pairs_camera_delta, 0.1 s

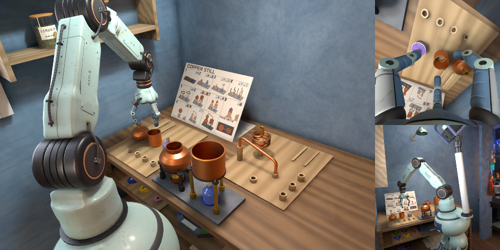R -158 -19 1144, 7 90 44, -66 -28 69, 73, tips 0 -45 147, 38 22 147, -38 22 147. Base. Camera 1472, -8 -87 -49

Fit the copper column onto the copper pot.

position x=+3 y=+9 z=+44 rotation rx=+2.1 ry=-2.6 rz=-1.6 grip=+1 thumb thumb_x=+0 thumb_y=+0 thumb_z=+0 index index_x=+0 index_y=+0 index_z=+0 middle middle_x=+0 middle_y=+0 middle_z=+0 | base forward=+0 left=+0 turn_left=+0.0
